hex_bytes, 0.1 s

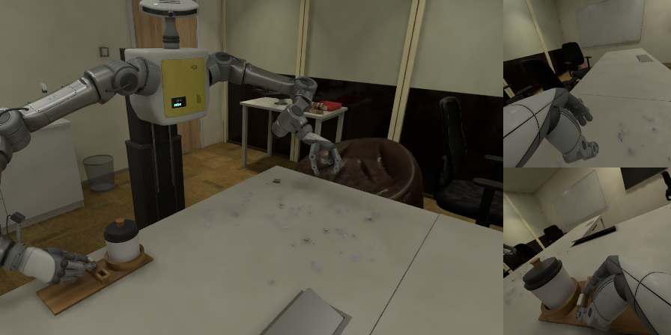R -424 575 729, 54 51 67, 77 4 -64, 16, tips 15 26 134, 17 69 136, 7 48 70, -11 45 63. L 269 443 1084, 5 90 -44, -100 8 4, 38, tips 14 -23 134, 26 -78 135, 7 -78 135, -11 -44 71. Base. Camera 1365, 1 37 93, 100 -2 0

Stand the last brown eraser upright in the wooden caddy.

8247FB7EF800800800C2D8008008008018118008008008158007F981C800800800800800800A02800800800800800800800800800800800800800800800
